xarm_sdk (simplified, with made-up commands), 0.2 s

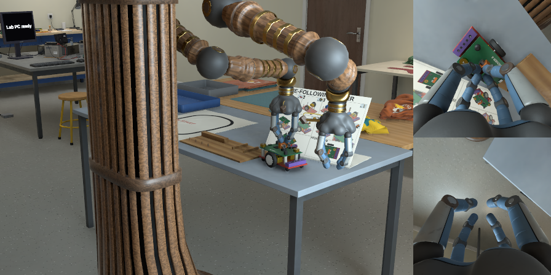R 390 -469 900, 0 0 -100, 99 -17 0, 38, tips 0 -29 179, 29 0 179, 0 29 179, -29 0 179. L 508 -137 893, 0 0 -100, -99 14 0, 10, tips 0 15 178, 16 0 178, 0 -15 178, -16 0 178. Base. Camera -1030 -1512 1467, 61 74 -27, 77 -64 -1
right.set_servo_cartesian([390.5, -469.2, 899.7, -179.9, -0.1, 80.1])
right.set_gripper_position(164)
right.move_thumb(0.0, -28.7, 179.2)
right.move_index(28.5, -0.4, 178.7)
right.move_middle(0.3, 28.5, 179.0)
right.move_ring(-28.7, 0.0, 178.8)
left.set_servo_cartesian([508.3, -137.3, 893.2, 179.9, 0.2, -97.8])
left.set_gripper_position(44)
left.move_thumb(0.0, 15.1, 178.2)
left.move_index(15.6, -0.4, 178.4)
left.move_middle(-0.4, -14.5, 178.0)
left.move_ring(-15.7, 0.0, 178.5)
base.move(0.0, 0.0, 0.0)

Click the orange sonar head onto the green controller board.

right.set_servo_cartesian([390.4, -469.1, 900.0, -179.9, -0.1, 80.1])
right.set_gripper_position(165)
right.move_thumb(0.0, -28.6, 178.4)
right.move_index(28.9, -0.3, 178.8)
right.move_middle(0.3, 28.4, 179.1)
right.move_ring(-28.8, 0.0, 178.8)
left.set_servo_cartesian([507.8, -136.9, 886.5, 179.8, 0.1, -97.8])
left.set_gripper_position(90)
left.move_thumb(0.0, 19.1, 181.1)
left.move_index(15.9, -0.4, 178.5)
left.move_middle(1.7, -21.5, 182.2)
left.move_ring(-15.8, 0.0, 178.3)
